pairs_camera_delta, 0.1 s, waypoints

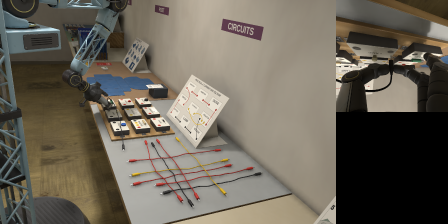R -349 -48 1637, 53 46 71, -58 -41 70, 6, tips 0 -17 156, 30 91 177, 0 12 160, -30 91 178. Base. Camera 712, 8 -92 -39

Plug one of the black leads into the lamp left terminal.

position x=+2 y=+3 z=+2 rotation rx=-0.4 ry=-2.6 rz=-0.3 grip=-6 thumb thumb_x=+0 thumb_y=+6 thumb_z=-3 index index_x=+0 index_y=+2 index_z=-1 middle middle_x=+0 middle_y=-9 middle_z=-5 ring ring_x=+0 ring_y=+2 ring_z=-1
